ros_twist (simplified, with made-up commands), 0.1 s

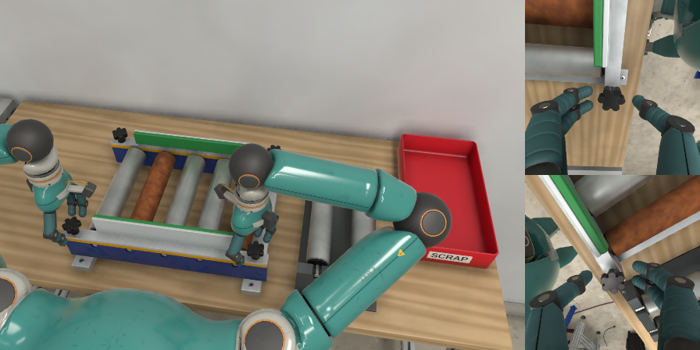R 308 -165 122, 1 1 -100, 89 -45 0, 56, tips 0 -37 145, 12 36 147, -12 36 147. L 302 210 121, -1 1 -100, -100 -2 1, 55, tips 0 37 146, 12 -35 147, -12 -35 147. Base. Camera -211 -261 920, 66 10 -74, 15 -99 1

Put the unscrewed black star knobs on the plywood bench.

right_twist: {linear: {x: -0.013, y: -0.019, z: 0.000}, angular: {x: 0.04, y: 0.02, z: -1.50}}
right_gripper: {position: 0.056}
right_thumb: {thumb_x: 0.000, thumb_y: 0.000, thumb_z: 0.000}
right_index: {index_x: 0.000, index_y: 0.000, index_z: 0.000}
right_middle: {middle_x: 0.000, middle_y: 0.000, middle_z: 0.000}
left_twist: {linear: {x: 0.000, y: 0.000, z: 0.000}, angular: {x: 0.00, y: 0.00, z: 0.00}}
left_gripper: {position: 0.056}
left_thumb: {thumb_x: 0.000, thumb_y: 0.000, thumb_z: 0.000}
left_index: {index_x: 0.000, index_y: 0.000, index_z: 0.000}
left_middle: {middle_x: 0.000, middle_y: 0.000, middle_z: 0.000}
cmd_vel: {linear: {x: 0.000, y: 0.000}, angular: {z: 0.00}}
